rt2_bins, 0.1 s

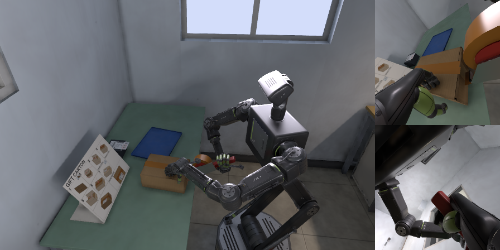R 258 0 232, 36 89 28, -2 -29 96, 0, tips 10 56 111, 20 33 102, 6 39 78, -8 26 74, -19 28 76. L 512 -91 118, 2 -3 -100, -25 97 -3, 51, tips 15 -14 124, 21 -80 126, 4 -80 126, -12 -80 122, -27 -82 110. Base. Camera 652 921 1177, -17 -81 -57, -98 21 -1

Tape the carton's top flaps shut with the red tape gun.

0 131 127 145 133 138 128 255 128 128 128 128 128 128 128 128 128 128 128 128 128 128 128 128 128 128 128 128 128 117 128 128 128 128 128 128 128 128 128 128 128 128 128 128 128 128 128 128
